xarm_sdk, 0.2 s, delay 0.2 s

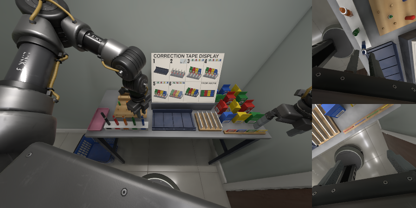R 445 -385 210, 0 0 -100, 0 -100 0, 110. L 410 181 147, 0 0 -100, 93 -37 0, 25. Camera 125 21 597, 63 18 -76, 27 -96 0
right.set_servo_cartesian([445.1, -385.3, 210.1, -180.0, 0.0, 0.0])
right.set_gripper_position(850)
left.set_servo_cartesian([410.0, 181.2, 147.0, -179.9, 0.0, 68.2])
left.set_gripper_position(193)

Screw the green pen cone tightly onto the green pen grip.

right.set_servo_cartesian([445.2, -385.1, 210.3, -180.0, 0.0, -0.1])
left.set_servo_cartesian([430.8, 194.9, 161.8, -180.0, 0.1, 122.5])
